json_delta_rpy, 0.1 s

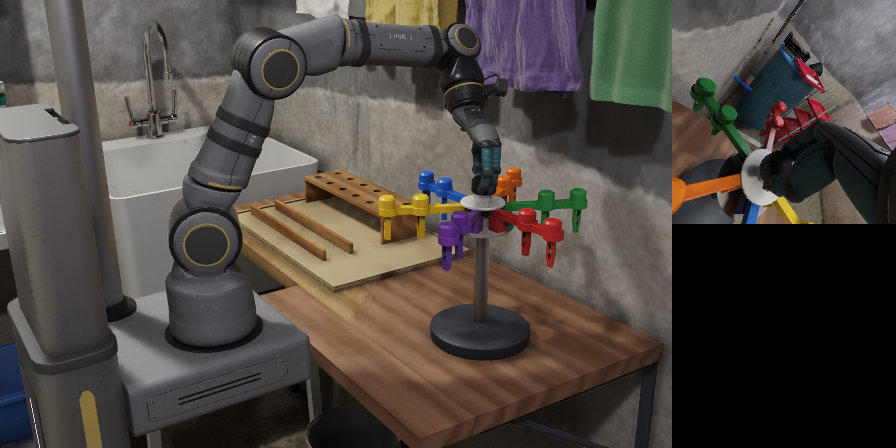R 456 -153 264, 0 0 -100, -32 -95 0, 26, tips 13 19 104, 15 59 106, 2 57 105. Base. Camera -318 -1054 632, 46 82 -34, 86 -50 -3

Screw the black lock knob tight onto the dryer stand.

{"arm": {"position": {"x": -1.0, "y": -0.4, "z": 0.5}, "rotation": {"roll": 0.0, "pitch": 0.0, "yaw": 2.0}, "grip": 0.34}}
